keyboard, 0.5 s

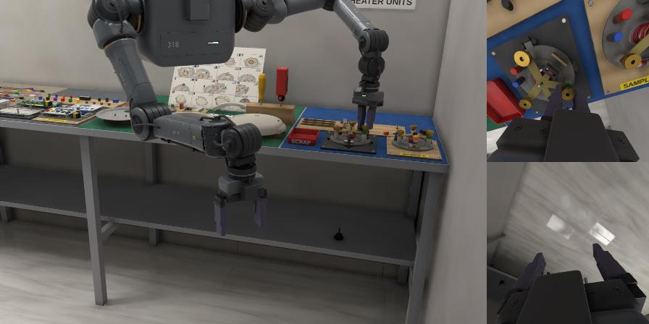R 4 534 1059, 0 100 0, -86 0 -50, 94. L 436 452 1680, 0 100 0, 69 0 -73, 25. Base. Camera 531, 1 34 94, 100 -2 0

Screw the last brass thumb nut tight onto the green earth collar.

L> e8 z15
